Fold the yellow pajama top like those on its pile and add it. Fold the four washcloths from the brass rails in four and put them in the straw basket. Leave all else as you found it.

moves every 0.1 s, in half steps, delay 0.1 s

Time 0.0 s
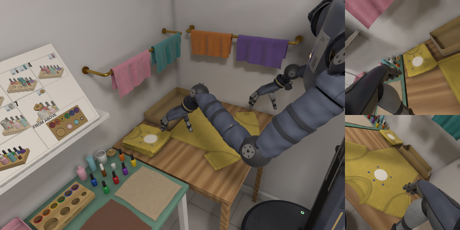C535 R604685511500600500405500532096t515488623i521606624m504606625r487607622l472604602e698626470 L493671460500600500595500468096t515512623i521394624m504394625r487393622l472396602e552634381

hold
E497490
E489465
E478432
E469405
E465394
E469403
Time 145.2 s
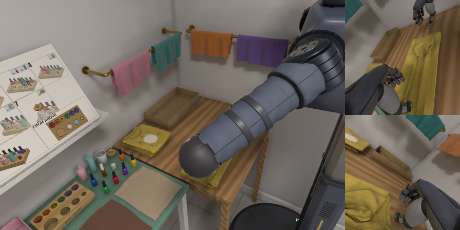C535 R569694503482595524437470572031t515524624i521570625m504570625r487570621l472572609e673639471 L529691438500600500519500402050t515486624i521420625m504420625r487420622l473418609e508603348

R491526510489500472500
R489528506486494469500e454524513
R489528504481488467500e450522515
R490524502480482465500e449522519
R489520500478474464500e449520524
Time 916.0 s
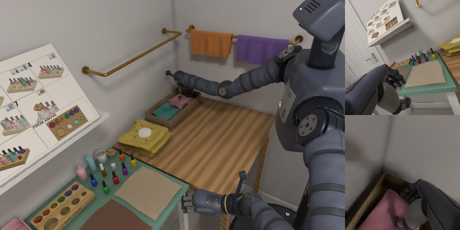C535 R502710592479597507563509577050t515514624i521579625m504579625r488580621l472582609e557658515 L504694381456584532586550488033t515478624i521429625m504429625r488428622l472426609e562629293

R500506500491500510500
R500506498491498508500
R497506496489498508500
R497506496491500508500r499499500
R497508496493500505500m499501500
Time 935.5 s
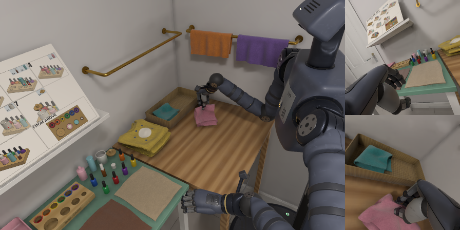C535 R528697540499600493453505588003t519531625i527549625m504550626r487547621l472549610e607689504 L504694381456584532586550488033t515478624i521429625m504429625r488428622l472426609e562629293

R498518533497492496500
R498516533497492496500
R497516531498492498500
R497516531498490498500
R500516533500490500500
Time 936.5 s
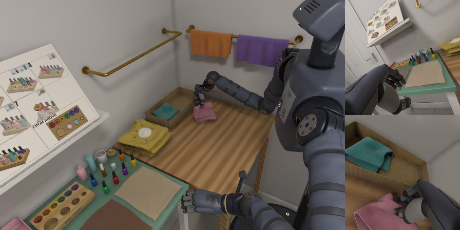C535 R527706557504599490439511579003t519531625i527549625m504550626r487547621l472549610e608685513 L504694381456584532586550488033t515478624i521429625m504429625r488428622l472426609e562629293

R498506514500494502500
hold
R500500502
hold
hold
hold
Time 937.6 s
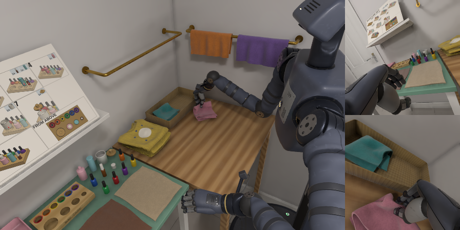C535 R527707560503599490436510576003t520531625i527549625m504549626r487547621l472549610e604687509 L504694381456584532586550488033t515478624i521429625m504429625r488428622l472426609e562629293

hold
hold
R503496504502496500500
R503490506504494501500
R504482511507490503500
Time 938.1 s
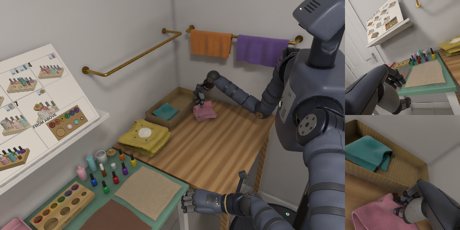C535 R527707561504600491435509575003t520531625i527549625m504549626r487547621l472549610e603687507 L504694381456584532586550488033t515478624i521429625m504429625r488428622l472426609e562629293

R505478515509486505500
R505476519511484504500
R502476522511484506500
R498476525513482506500
R494478525513482504500
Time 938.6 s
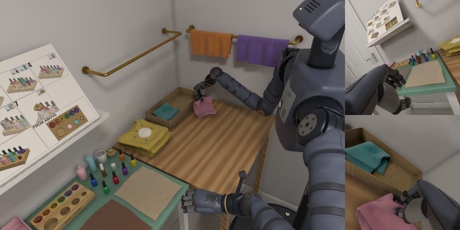C535 R527701566500600500425500567003t520531625i527549625m504549626r487547621l472549610e607686511 L504694381456584532586550488033t515478624i521429625m504429625r488428622l472426609e562629293

R490482526511482504500
R487484529511484506500
R482488527511484504500
R480492524511484504500
R477498522509488503500
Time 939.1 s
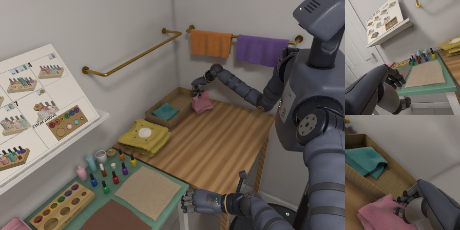C535 R524697573496599511416491554003t520532625i527549625m504549626r487547621l472549610e608684517 L504694381456584532586550488033t515478624i521429625m504429625r488428622l472426609e562629293

R477500520509490503500
R475500521506490501500
R473500521506492501500
R473500519507492503500
R474502517507492503500
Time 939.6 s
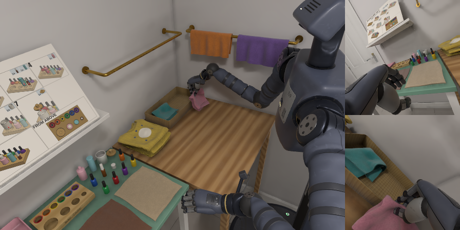C535 R517697579493598516412486545003t520532625i527549625m504549626r487547621l472549610e605681521 L504694381456584532586550488033t515478624i521429625m504429625r488428622l472426609e562629293

R480502514506494501500
R486500511
R493500505502498502500
hold
R500502500
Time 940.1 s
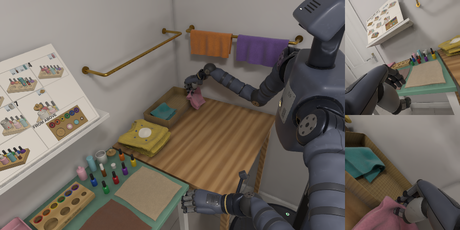C535 R513697582492598520410484542003t520532625i527549625m504549626r487547621l472549610e602679523 L504694381456584532586550488033t515478624i521429625m504429625r488428622l472426609e562629293

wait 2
R496502499
R489502496
R483502493
R479502494498500500500
R477502494
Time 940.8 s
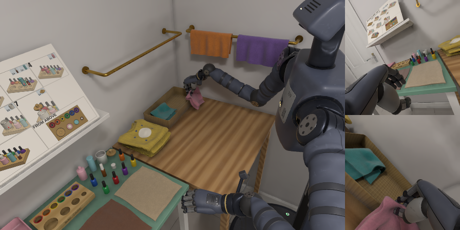C535 R512697581491598520410484541003t520532625i527549625m504549626r487547621l472549610e601679523 L504694381456584532586550488033t515478624i521429625m504429625r488428622l472426609e562629293

R475500494
R473500497
R473502498498498502500
R472502501
R472502503498500502500
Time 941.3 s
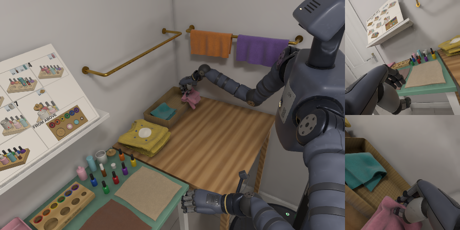C535 R505697580491598518411484542003t520532625i527549625m504549626r487547621l472549610e595678523 L504694381456584532586550488033t515478624i521429625m504429625r488428622l472426609e562629293

R472502505499502504500
R473502507
R473502509498500502500
R475502510498500502500
R478506512498502502500
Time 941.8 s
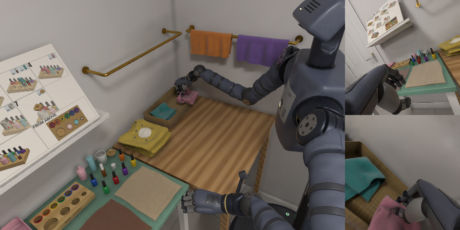C535 R498698581489598517411483542003t520532625i527549625m504549626r487547621l472549610e589675523 L504694381456584532586550488033t515478624i521429625m504429625r488428622l472426609e562629293

R480508514498502502500
R480510514498502500500
R482510515498502500500
R484512515500502502500
R486512515500502502500
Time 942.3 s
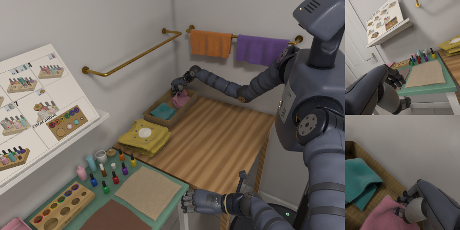C535 R491700584489598514412483544003t520532625i527549625m504549626r487547621l472549610e583672524 L504694381456584532586550488033t515478624i521429625m504429625r488428622l472426609e562629293

R490510512
R493506509500502500500
R497504505
hold
hold
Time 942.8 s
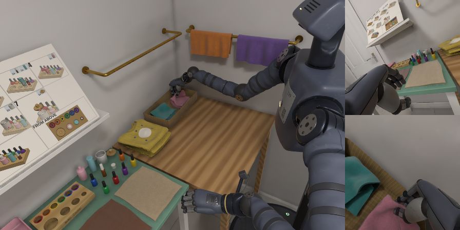C535 R489703587488598514413483546003t520532625i527549625m504549626r487547621l472549610e580670525 L504694381456584532586550488033t515478624i521429625m504429625r488428622l472426609e562629293

hold
R498502502500498502500
R497504505
R495506507500498502500
R495508509500498502500
R495510509501496504500
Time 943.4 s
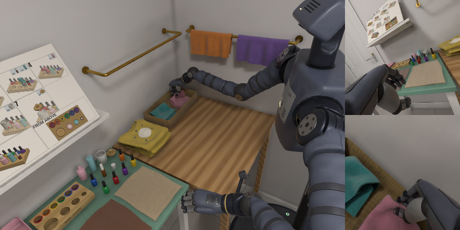C535 R488703588487598515413482545003t520532625i527549625m504549626r487547621l472549610e580670525 L504694381456584532586550488033t515478624i521429625m504429625r488428622l472426609e562629293

R494512511501496504500
R494514511499496504500
R495514509501496504500
R497514509501496506500
R499516506501496506500
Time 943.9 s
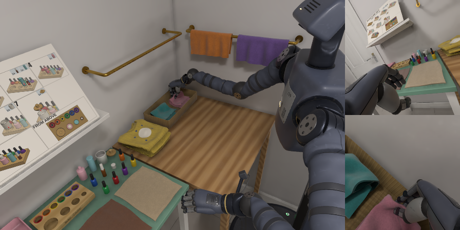C535 R486707591484598514412479542003t520532625i527550625m504549626r487547621l472549610e579668527 L504694381456584532586550488033t515478624i521429625m504429625r488428622l472426609e562629293

R499514506501496506500
R499514506501496506500
R499512504
R500510502500498502500
R500506500500498502500
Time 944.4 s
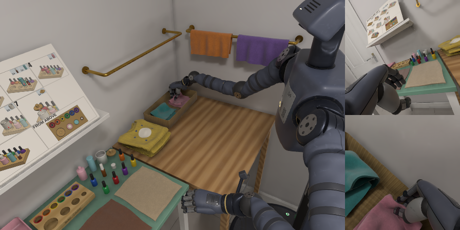C535 R486710592478597514412475540003t520532625i527550626m504549626r487547621l472549610e579667527 L504694381456584532586550488033t515478624i521429625m504429625r488428622l472426609e562629293

hold
hold
Ri492486494
R500504502500500502500t497521493i493491496m500499498r500505501l499505500
R500504502503500504500t496506497i496504499m500510499r499515501l499512501
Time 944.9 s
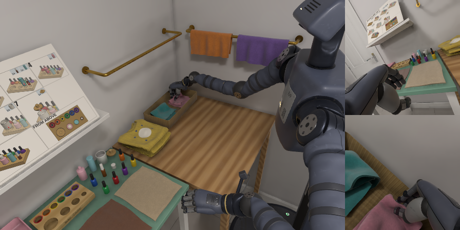C535 R486710592477596514412474539003t519533625i525551626m504549626r487547621l472549610e579667527 L504694381456584532586550488033t515478624i521429625m504429625r488428622l472426609e562629293

R500504500503500506500t496495499i498515500m500511498r499517500l500518500
R500504500503500506500t497492500i498516500m501514500r501511499
R500502500503500508500t497491500i498512498m501512500r501508500l501506499
R500502500503500508500t498492501i499504499m500507501l500504499
R500502500503500506500t498493500i500499499m500501500r500503500l500503500
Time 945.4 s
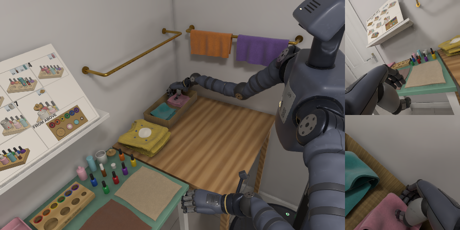C535 R485711592472595516413468538025t515529624i521569625m504568625r488566622l472567609e581669526 L504694381456584532586550488033t515478624i521429625m504429625r488428622l472426609e562629293

R500502500503500506500
R500504500503500506500t498494500i500498500
Rt500502500i500500501r500496500l500496500
R502504500500500502500t501511498i500497499m500498499
Rt502518496i500493498m500496499
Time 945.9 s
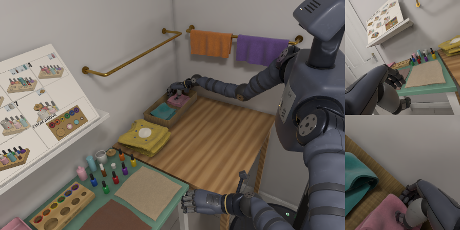C535 R485710593468593519415463538025t515527623i521568625m504568625r488566622l472568609e582671526 L504694381456584532586550488033t515478624i521429625m504429625r488428622l472426609e562629293

Rt502516496i500493498m500496499
R498500500t501508498r500499500l500499500
Rt499500501i500499500r500498500l500498500
Rt499497501m500499500r500498500
Rt499496501i500500501r500498500l500498500
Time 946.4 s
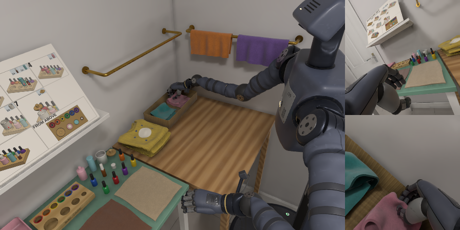C535 R485711593468593519415463538011t516538622i521564624m504565624r488562622l472564609e582671526 L504694381456584532586550488033t515478624i521429625m504429625r488428622l472426609e562629293

Rt499496502r500498500
Rt499496501i500501500
Rt499497501m500500501l500499500
Rm500499501r500499500
Rt499498501
Rt500497501
R500498500500500502500i500500501
R500494500l501499500
R500488500501500504500r500499500
R500482500503500504500i500499500l500499500
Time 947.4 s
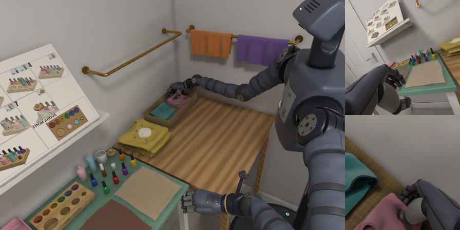C535 R485710593467592519415462538016t516533624i521565626m504564625r488560622l472562609e583671525 L504694381456584532586550488033t515478624i521429625m504429625r488428622l472426609e562629293

R500476500503500504500
R500470500
R502470498500502498500
R503470495498504498500t500501500
R503470493498504498500t500495500i500503500m500504500r500509500l500508500
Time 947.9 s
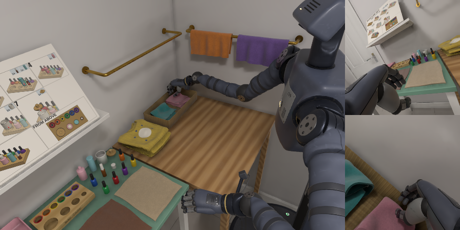C535 R485703593465592520416460538017t515531624i521565626m504563625r488559622l472561609e584672525 L504694381456584532586550488033t515478624i521429625m504429625r488428622l472426609e562629293

R503472491497502496500e495504493
R502472489499502496500l500507500
R504474489499504496500
R507476491497506494500
R506476489497508494500
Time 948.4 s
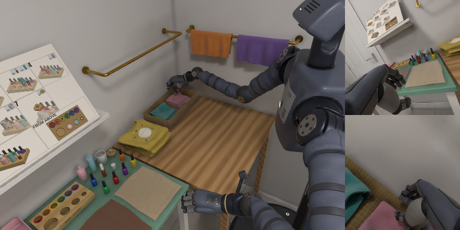C535 R486696590469593520417463541026t515527624i521567626m504567625r488568622l472570609e583673524 L504694381456584532586550488033t515478624i521429625m504429625r488428622l472426609e562629293

R506476487497508494500
R507478483497506494500
R509478480497506494500
R511480480497506494500
R511480480497506494500
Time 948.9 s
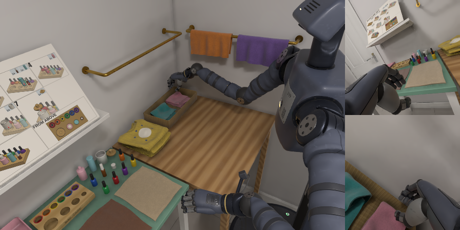C535 R488690586475595519418469547026t515527624i521568626m504567625r488568622l472570609e582674522 L504694381456584532586550488033t515478624i521429625m504429625r488428622l472426609e562629293

R510482478495506495500
R510484476495506495500
R510484478497504494500
R509486482499504496500
R508492486499504496500
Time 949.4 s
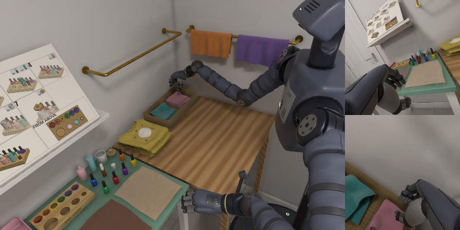C535 R491685580480596517419474552026t515527624i521568626m504567625r488568622l472570609e582675519 L504694381456584532586550488033t515478624i521429625m504429625r488428622l472426609e562629293

R504496489
hold
hold
hold
R499498496498504500500t500491500i500508500m500508500r500508500l500508500
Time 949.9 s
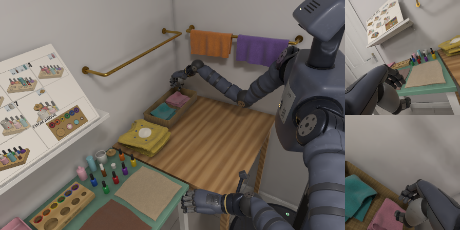C535 R493684578482597517420475554026t515527624i521568626m504567625r488568622l472570609e582676518 L504694381456584532586550488033t515478624i521429625m504429625r488428622l472426609e562629293

R501498492496510499500t500488500i500512500m500512500r500512500l500511500
R498500486496518499500l500510500
R497504482496522499500
R496506478495526497500
R496506476493530497500
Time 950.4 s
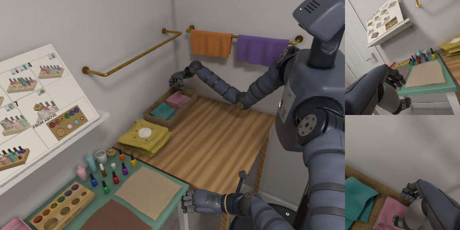C535 R492685575485598516428478565049t515515624i521579626m504579625r488580622l472582610e579677515 L504694381456584532586550488033t515478624i521429625m504429625r488428622l472426609e562629293

R496508476493530497500
R494510479493530497500
R494512479493530497500e479496481
R494514479493530497500e487494494
R495516481495530497500e490492504
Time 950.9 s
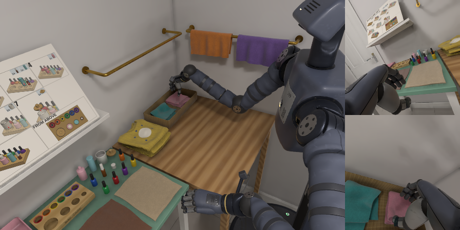C535 R491687569491599513448485584050t515515624i521579626m504579625r488580622l472582610e573677507 L504694381456584532586550488033t515478624i521429625m504429625r488428622l472426609e562629293

R495516483493530497500e487488504
R495518483493530497500e481488497
R493518481493530497500e479486497
R491518481493528497500e480486501
R493518485493526497500e480486499
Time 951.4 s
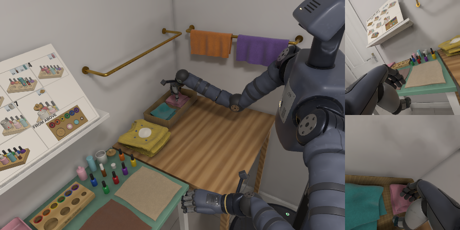C535 R490692564497600509474491596050t515515624i521579626m504579625r488580622l472582610e569674507 L504694381456584532586550488033t515478624i521429625m504429625r488428622l472426609e562629293

R493522485495520497500e486490500
R493526483496514499500e492492503
R491530483496512501500e494496501
R491534485496512501500e494494503
R494536489496510499500e497494509
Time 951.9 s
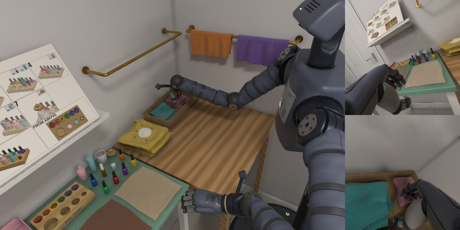C535 R488699559499600505489495599050t515515624i521579626m504579625r488580622l472582610e566671507 L504694381456584532586550488033t515478624i521429625m504429625r488428622l472426609e562629293

R499534496496508499500
R500532498498506500500
R500528500
R500522500500500500500
R502516500
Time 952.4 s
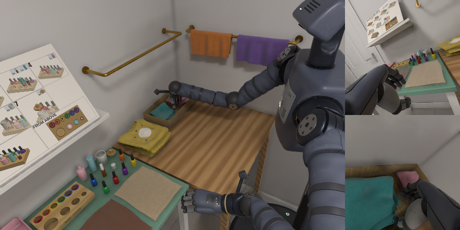C535 R487707558500600503495497600050t515515624i521579626m504579625r488580622l472582610e566671508 L504694381456584532586550488033t515478624i521429625m504429625r488428622l472426609e562629293

R500510500
R500504500
hold
hold
R500502500
R500504500
